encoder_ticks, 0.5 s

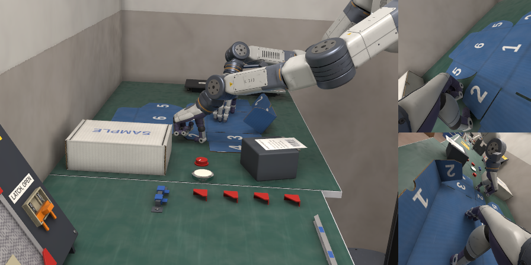R joints 24 18 -22 81 57 -75 -58, 545 -126 16, 2 2 -100, 29 96 3, 96, tips 15 -9 122, 21 105 124, 4 104 126, -12 107 121, -28 103 103. L joints 57 25 -82 61 55 -32 25, 670 107 -3, 0 -10 -100, -92 39 -4, 9, tips 13 -19 107, 20 -42 63, 6 -44 74, -10 -40 66, -21 -39 60. Torso joints 772. Camera 615 1523 520, 2 -94 -33, -100 -3 5
2319,2255,1801,2970,2691,1195,1390,96,15,-9,122,21,105,124,4,104,126,-12,107,121,-28,103,103,2693,2330,1116,2742,2674,1686,2327,9,13,-19,107,20,-42,63,6,-44,74,-10,-40,66,-21,-39,60,772

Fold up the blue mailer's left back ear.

2323,2254,1791,2953,2677,1189,1394,92,15,-7,123,21,104,124,5,94,128,-12,106,122,-28,104,102,2659,2363,1159,2724,3016,1811,2067,9,16,-19,106,20,-42,64,6,-44,74,-10,-40,67,-21,-39,60,771
